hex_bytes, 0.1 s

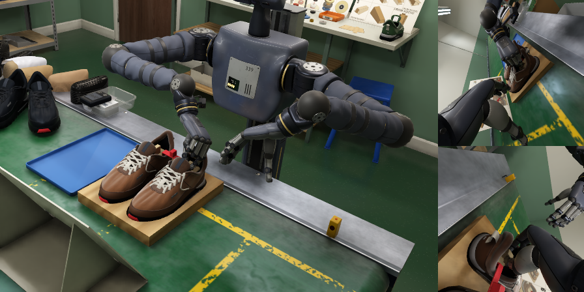R -23 700 1060, -29 87 -39, 81 0 -59, 1, tips 15 35 124, 16 58 125, 6 44 72, -9 40 64, -21 39 57. L 124 606 915, -24 91 -33, 84 2 -55, 96, tips 15 12 123, 21 -106 124, 4 -106 125, -13 -107 122, -28 -104 102. Base. Camera 1608, 4 51 86, 100 -9 0

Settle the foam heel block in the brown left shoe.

7FA8007F6800800800FFF8008008008008008008008017F18008007EF80080D7F1800800800800800800000800800800800800800800800800800800800800800800800800800
